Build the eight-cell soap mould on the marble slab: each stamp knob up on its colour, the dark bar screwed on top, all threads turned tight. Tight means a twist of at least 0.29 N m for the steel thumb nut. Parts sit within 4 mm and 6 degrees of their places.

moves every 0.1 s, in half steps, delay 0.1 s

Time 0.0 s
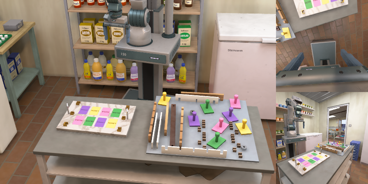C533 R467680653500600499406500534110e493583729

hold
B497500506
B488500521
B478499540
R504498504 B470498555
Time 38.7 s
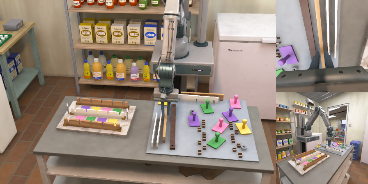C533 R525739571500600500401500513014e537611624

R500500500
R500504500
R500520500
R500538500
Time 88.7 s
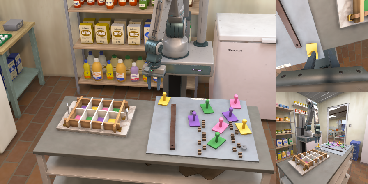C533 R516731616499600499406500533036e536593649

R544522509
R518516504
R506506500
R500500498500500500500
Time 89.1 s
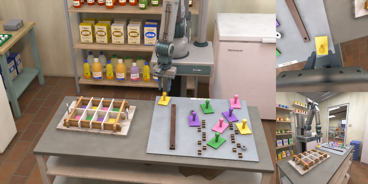C533 R527735618500600499406500534036e541594647

hold
hold
R500516500
R500534500
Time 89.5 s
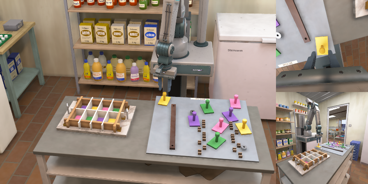C533 R527735618500600499406500534036e541594647

R498540500
R498532500
R500518500
hold
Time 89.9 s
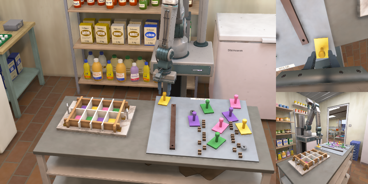C533 R527742618500600499406500534036e537599640

hold
R500498500500500500465
hold
hold
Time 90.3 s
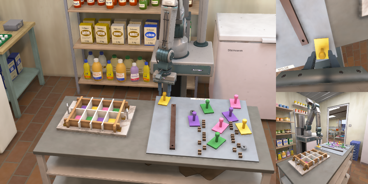C533 R527743617500600499406500534034e537599639

hold
hold
hold
R500484500
R498464500
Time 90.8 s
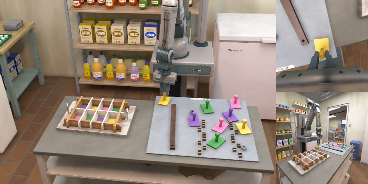C533 R527743617500600499406500534018e537599639

R492440498
R486428490
R472424479
R457432469
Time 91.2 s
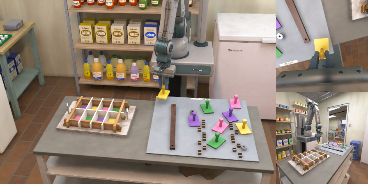C533 R525730616500600499406500534018e541593649

R439442457500498500500
R423454447500496502500e488504494
R409466436500492502500
R399476426500492500500
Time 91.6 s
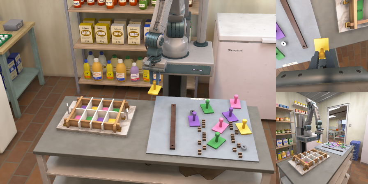C533 R512718607500600499405500532018e540590655

R390486422500492500500
R388496422500490500500
R388502420500490500500
R388508420500490500500
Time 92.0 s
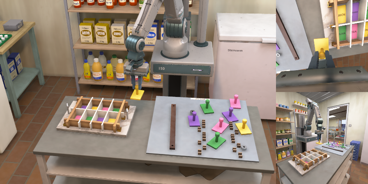C533 R489716591500600500403500525018e531597644

R393518424498492500500
R399526428498494502500
R419534442498496502500
R441540455
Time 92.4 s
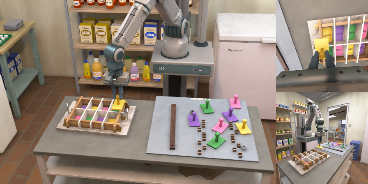C533 R467720575500600500402500520018e518610631

R465542473
R482538486
R494524496
R498508498500498500500
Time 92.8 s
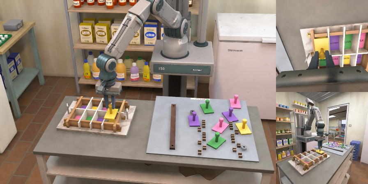C533 R461728570500600500402500520018e511620625

hold
hold
hold
R502502500
R502504500
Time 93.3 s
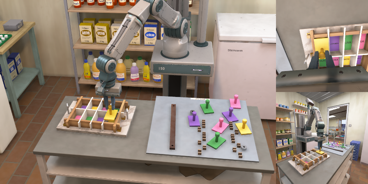C533 R461729570500600500402500519018e510621624

R502506500
R500508500
R500510500
R500510500
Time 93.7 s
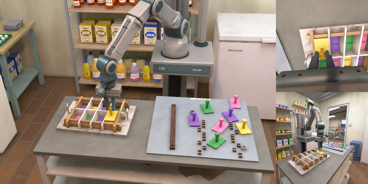C533 R461730570500600500402500519018e510622624

R500510500
R500510500
R500510500
R500510500
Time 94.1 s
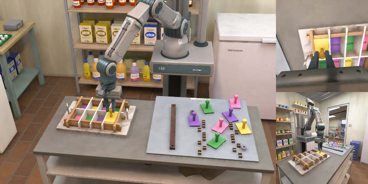C533 R461733570500600500402500519018e510623623

R500512500
R500512500
R500510500
R500510502
